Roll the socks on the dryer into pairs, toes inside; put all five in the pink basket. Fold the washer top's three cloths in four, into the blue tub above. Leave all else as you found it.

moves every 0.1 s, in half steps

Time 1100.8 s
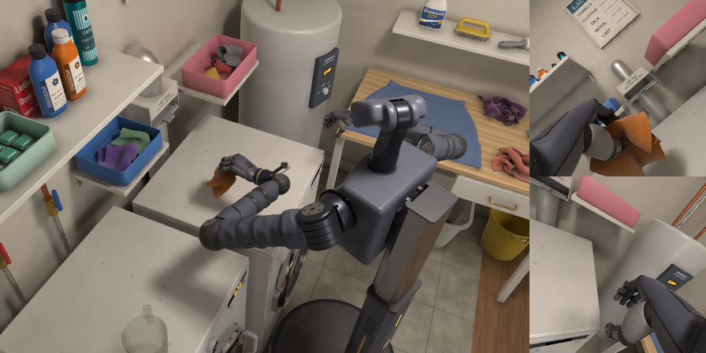C545 R584810624476597508441479578042t515519624i521575625m504575625r487576622l473578609e686782576 L484804557433567532556574463011t516465623i522438626m504440626r487444622l472444609e480785469

hold
hold
hold
hold
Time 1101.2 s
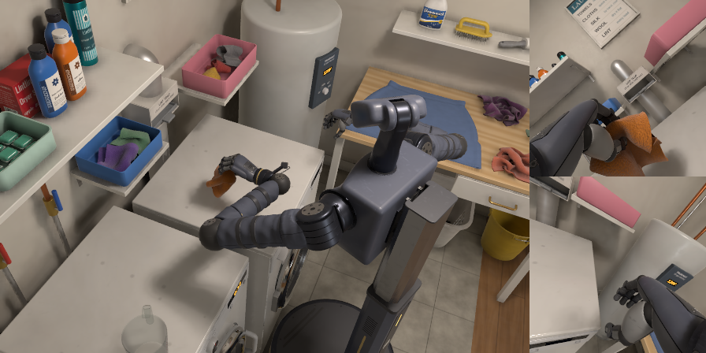C545 R584810624476597508441479578042t515519624i521575625m504575625r487576622l473578609e686782576 L484804557433567532556574463011t516465623i522438626m504440626r487444622l472444609e480785469

hold
hold
L478474496500502502500
L455448493
L443434492500504502500e469454464
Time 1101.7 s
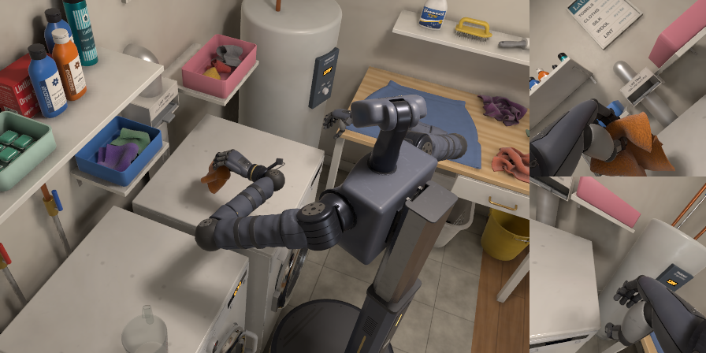C545 R584810624476597508441479578042t515519624i521575625m504575625r487576622l473578609e686782576 L477797556433566533555575462011t516465623i522438626m504440626r487444622l472444609e477782466

L437432491500506504500e469448458
L435428489e471446456
L435428491500504504500e477450456
L435428491500504504500e481454455
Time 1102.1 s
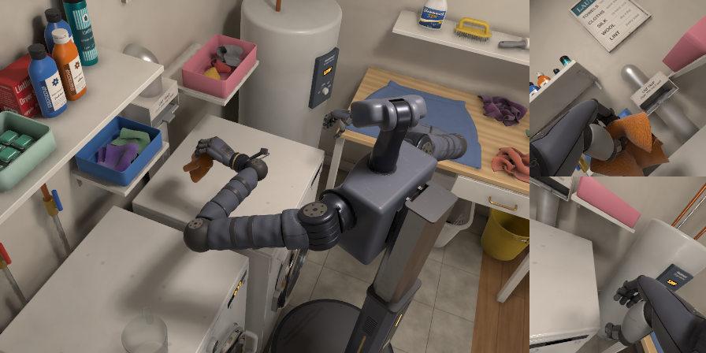C545 R584810624476597508441479578042t515519624i521575625m504575625r487576622l473578609e686782576 L463781554432564535551576460011t516465623i522438626m504440626r487444622l472444609e471770456

L435428489500504504500e485456457
L437428489500504504500e489458461
L437428491502504504500e491460461
L435430491500506504500e493460462
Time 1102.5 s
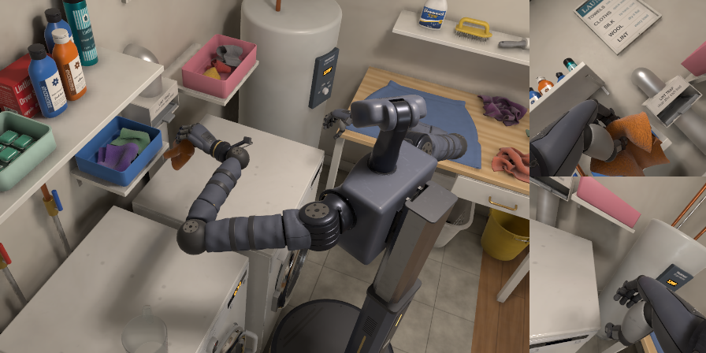C545 R584810624476597508441479578042t515519624i521575625m504575625r487576622l473578609e686781576 L448765552432562538548577459011t517465623i522438626m504440626r487445622l472444609e468761447

L429436491500506506500e495462462
L423444494500504506500e498472470
L419454496500504506500e500482478
L412468499500506504500e501488482
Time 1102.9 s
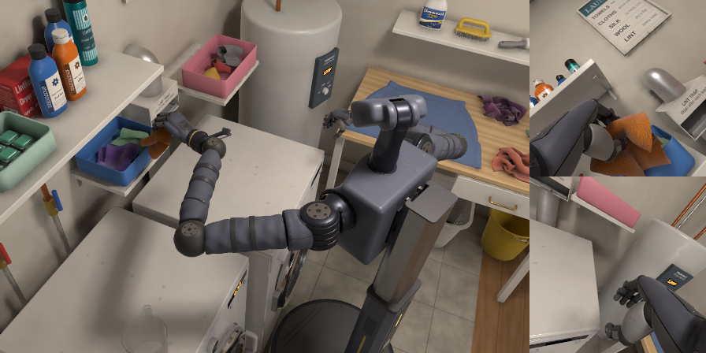C545 R584810624476597508441479578042t515519624i521575625m504575625r487576622l473578609e686781576 L431753551431560540543579457011t517465623i522438626m504440626r487445622l472444609e468754441

L406480503498506504500e499488492
L404488509498506506500e498490504
L405492513498506506500
L407500515498506506500
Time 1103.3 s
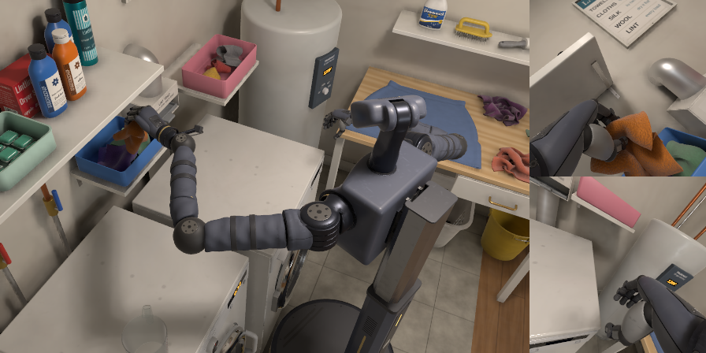C545 R584810624476597508441479578042t515519624i521575625m504575625r487576622l473578609e686782576 L409751553430558542539580454011t517465623i522438626m504440626r487445622l472444609e468752441

L409506517500504506500
L413514518500502506500
L421518522500502506500
L434528523498498504500
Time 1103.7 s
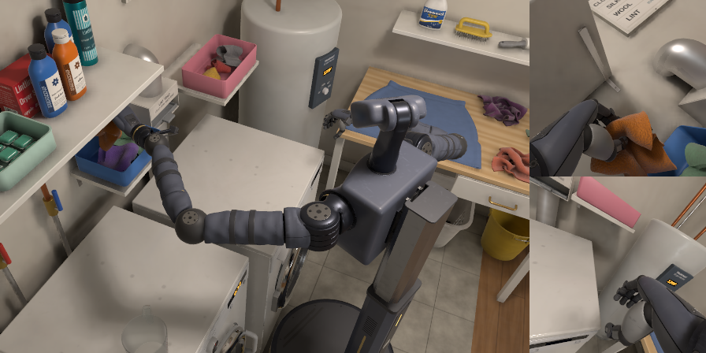C545 R584810624476597508441479578042t515519624i521575625m504575625r487576622l473578609e686782576 L390754557429556543535581453011t517465623i522438626m504440626r487445622l472444609e467754451

L449536520498494504500
L473526514498496504500
hold
hold
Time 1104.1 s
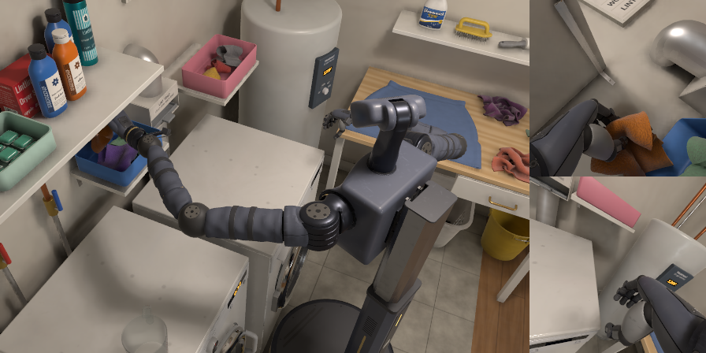C545 R584810625476597508441479578042t515519624i521575625m504575625r487576622l473578609e686782576 L385758559427555541535581453011t517465623i522438626m504440626r487445622l472444609e468756458

hold
hold
hold
hold
